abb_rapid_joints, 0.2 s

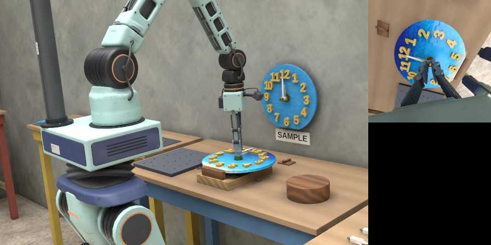R joints -6 37 -8 117 10 27 44, 461 -11 104, 0 0 -100, -81 -59 0, 11. Torso joints 419. Base. Camera -623 -1126 535, 60 77 -21, 77 -63 -8
MoveAbsJ [-5.6,37.0,-8.3,116.6,10.4,26.9,43.7], vmax, fine, tool0;
g_MoveTo 11.3;
Set_torso [419.0];
Set_base [0.0,0.0,0.0];

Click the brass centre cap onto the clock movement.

MoveAbsJ [-5.6,37.1,-8.2,116.5,10.5,27.0,43.7], vmax, fine, tool0;
g_MoveTo 23.5;
Set_base [-0.1,0.0,0.0];
